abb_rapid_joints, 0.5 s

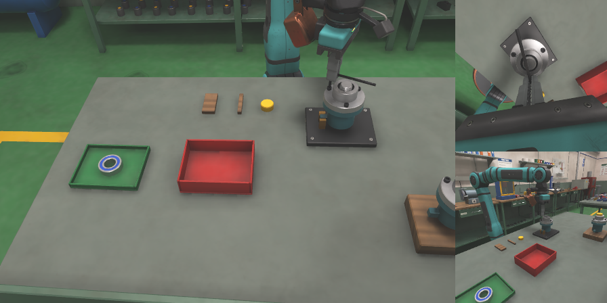R joints -17 -17 111 -1 86 128, 460 121 143, 0 -1 -100, 94 -35 0, 4. Camera 1178 55 662, -67 -16 -73, -16 98 -7
MoveAbsJ [-17.3,-17.3,111.3,-0.7,86.2,127.9], vmax, fine, tool0;
g_MoveTo 4.2;

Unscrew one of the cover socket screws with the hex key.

MoveAbsJ [-16.9,-17.0,111.7,-0.3,86.1,139.3], vmax, fine, tool0;
g_MoveTo 0.4;
